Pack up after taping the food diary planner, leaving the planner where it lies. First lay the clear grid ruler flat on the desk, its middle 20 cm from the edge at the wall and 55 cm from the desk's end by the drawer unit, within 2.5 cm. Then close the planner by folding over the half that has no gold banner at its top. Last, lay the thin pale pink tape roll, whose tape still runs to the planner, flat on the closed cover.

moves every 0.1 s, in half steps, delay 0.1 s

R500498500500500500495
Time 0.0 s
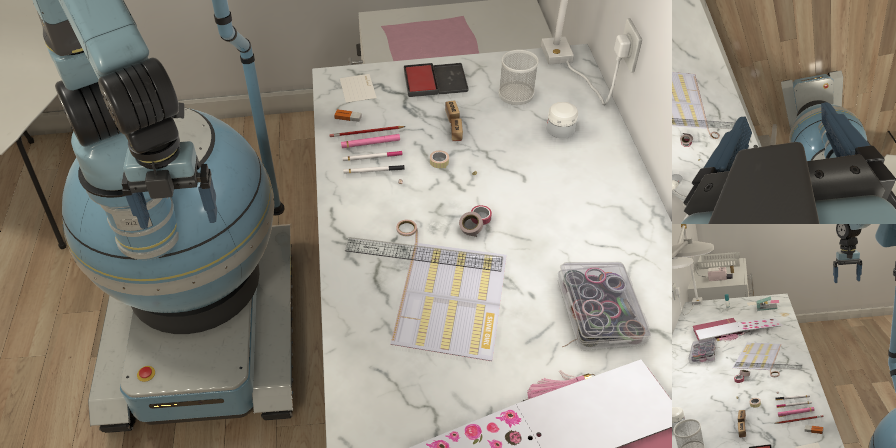C547 R425710450500600500400500494094e374601536

R508504506500496500500
R520514513500490500490
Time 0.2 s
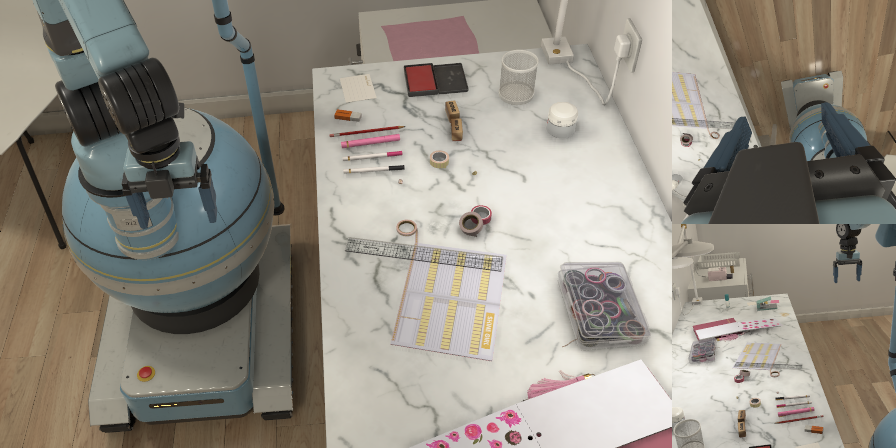C547 R426710451500600500400500493091e374601535

R542530525500482500500
R562546533500474500495
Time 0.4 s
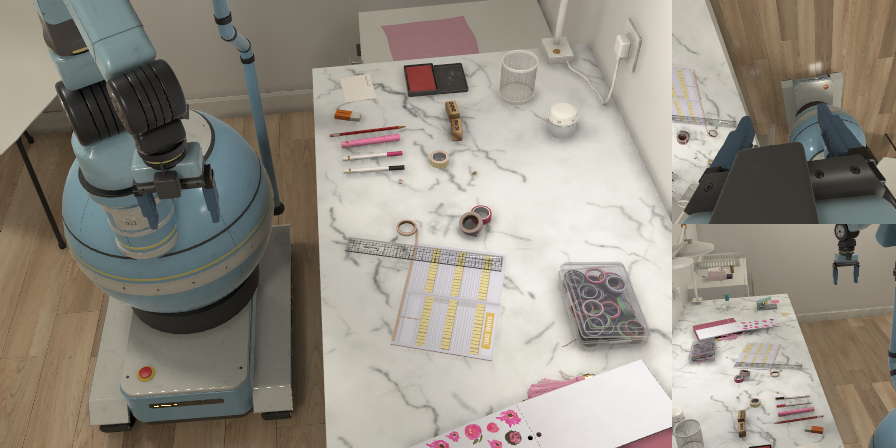C547 R430714453500600500401500487084e376602534

R576556542500468500500
R580560546500464500495
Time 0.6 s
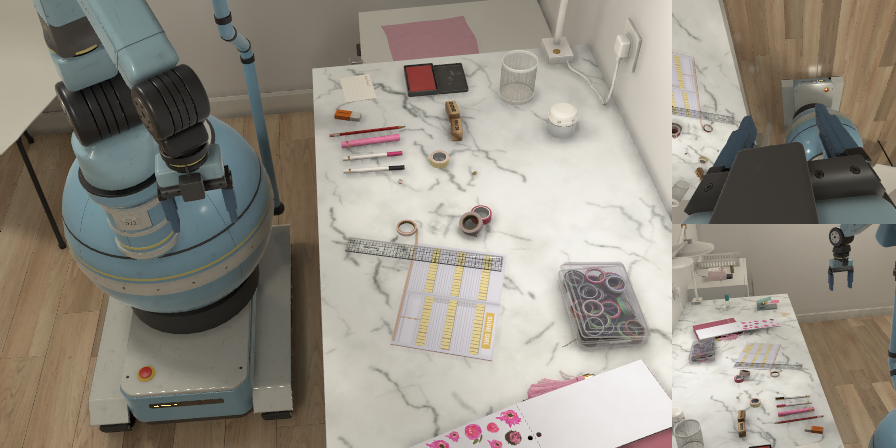C547 R438720457500600500403500476079e379602531

R580560546500464500500
R581560544500464500495
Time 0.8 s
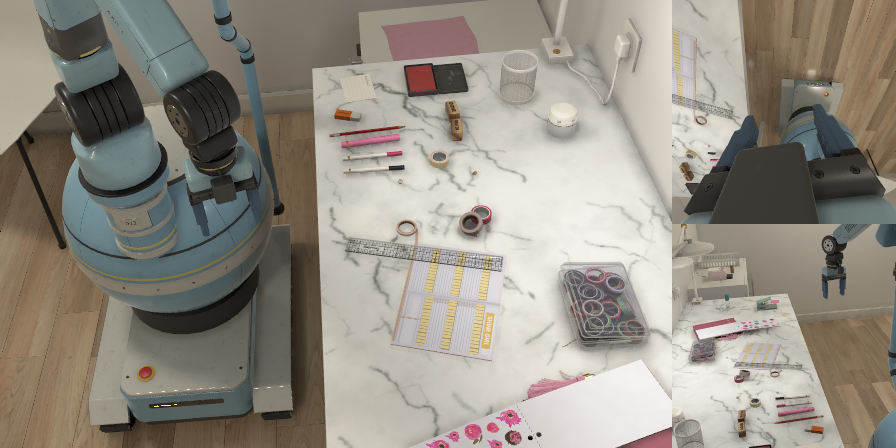C547 R447727462499600500407499463074e384603527

R581560544501464498500
R582562547501464498495
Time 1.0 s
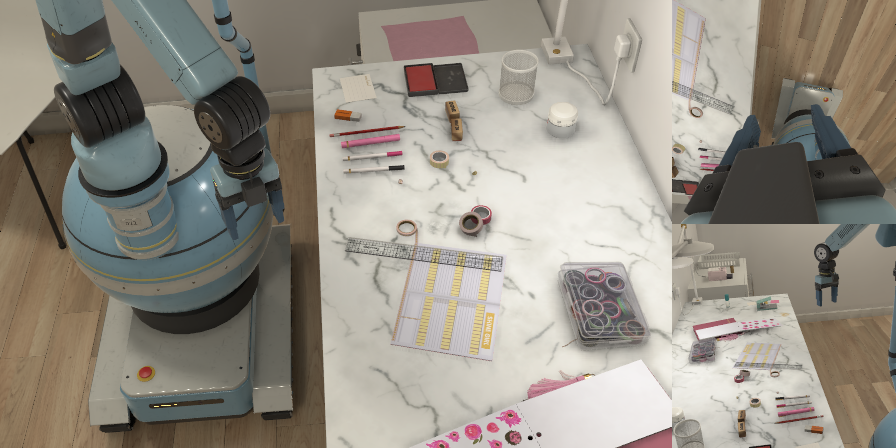C547 R455733467499600500413500451069e389605523

R580562546501464498500
R580560546500464500495
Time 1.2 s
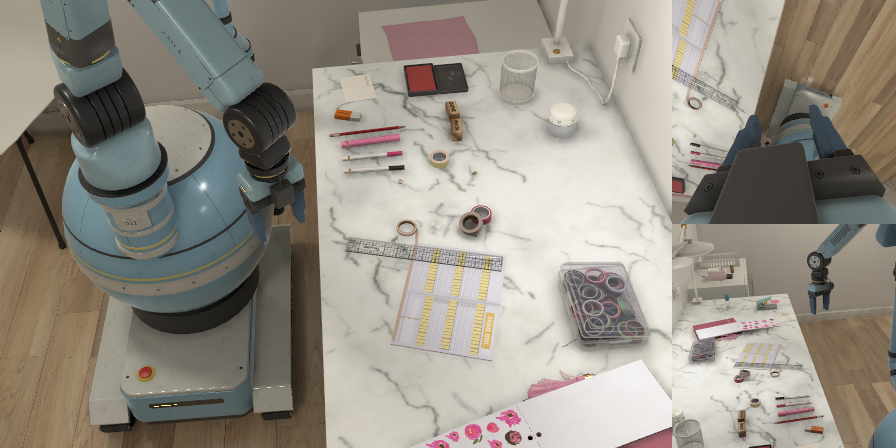C547 R464740472500600500420500440064e395607518

R581560544498464499500
R583560545499464497495
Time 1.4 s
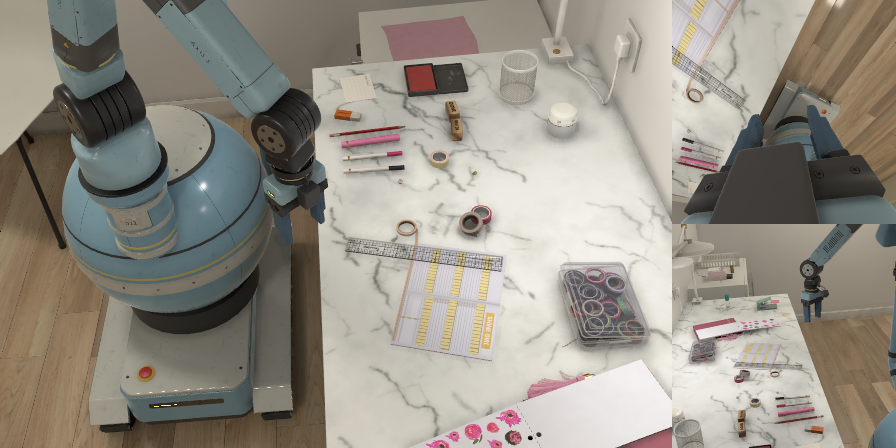C547 R473747476499600500429499429059e403610514

R580560546501464498500
R580560546500464500500
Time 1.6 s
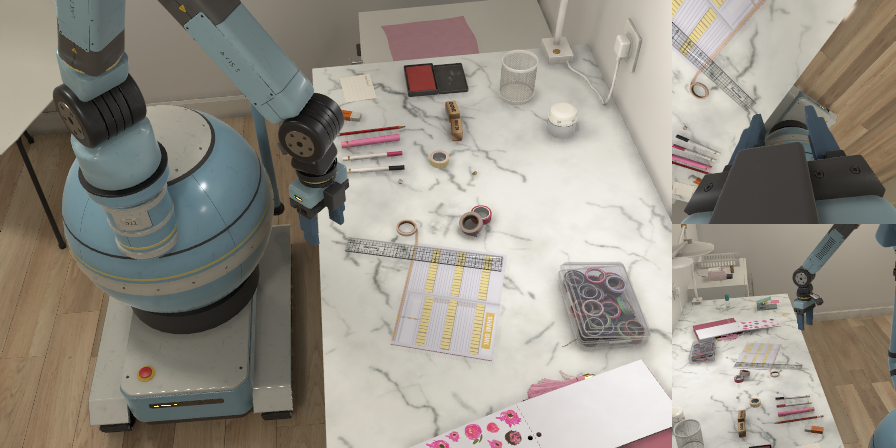C547 R481754481500600500439500421054e410614510

R580560546500464500500
R580560546501464498500
